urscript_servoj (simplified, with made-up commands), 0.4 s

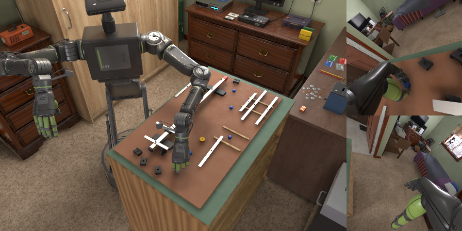R joints 111 47 -87 97 -102 82 -130, 549 -215 1163, 0 0 -100, 100 0 0, 96, tips 15 -12 123, 21 106 124, 4 106 125, -13 107 122, -28 104 102. L joints 69 43 -75 76 63 -51 20, 630 248 887, 0 0 -100, -97 26 0, 13, tips 15 -31 124, 24 -59 126, 6 -60 125, -10 -40 66, -22 -39 59. Torso joints 432. Base. Camera 1357 153 1926, -71 8 -70, 14 99 -3
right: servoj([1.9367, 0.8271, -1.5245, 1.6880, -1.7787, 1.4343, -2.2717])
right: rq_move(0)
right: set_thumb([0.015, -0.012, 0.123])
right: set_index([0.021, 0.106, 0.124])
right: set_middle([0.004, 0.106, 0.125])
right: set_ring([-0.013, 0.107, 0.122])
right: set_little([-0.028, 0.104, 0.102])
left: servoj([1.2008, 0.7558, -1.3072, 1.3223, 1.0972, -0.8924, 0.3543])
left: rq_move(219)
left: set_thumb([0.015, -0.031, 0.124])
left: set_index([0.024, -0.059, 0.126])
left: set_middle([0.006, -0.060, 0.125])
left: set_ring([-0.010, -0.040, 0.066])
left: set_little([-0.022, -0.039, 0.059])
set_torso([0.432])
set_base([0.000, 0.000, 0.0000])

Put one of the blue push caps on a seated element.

left: servoj([1.2036, 0.7563, -1.3061, 1.3258, 1.0974, -0.8975, 0.3559])
left: rq_move(224)
left: set_thumb([0.015, -0.030, 0.124])
left: set_index([0.024, -0.059, 0.125])
left: set_middle([0.006, -0.053, 0.125])
left: set_little([-0.021, -0.039, 0.059])
set_base([0.000, 0.000, 0.0001])
